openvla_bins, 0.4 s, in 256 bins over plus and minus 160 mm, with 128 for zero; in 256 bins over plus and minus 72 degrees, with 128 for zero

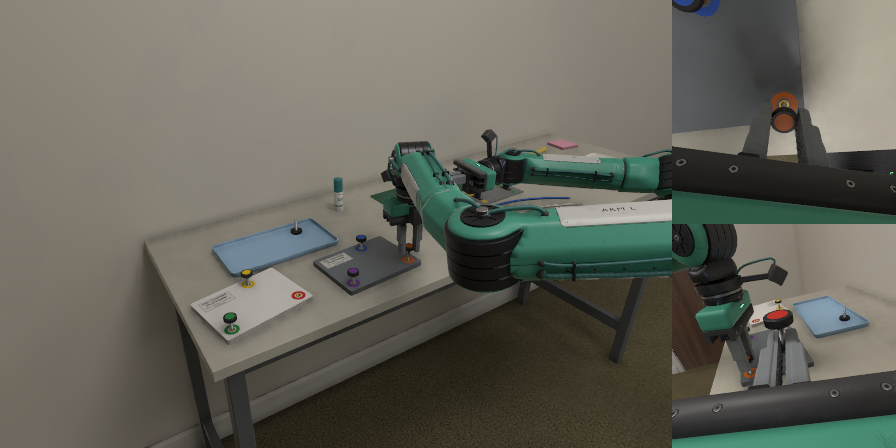R 249 -102 1150, -93 20 -31, -37 -42 83, 5. L 164 52 1078, 3 89 46, 96 -16 25, 24. Camera 590, -3 -89 -46

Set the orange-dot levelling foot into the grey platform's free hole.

128 128 128 128 128 128 10 128 128 129 127 106 117 78
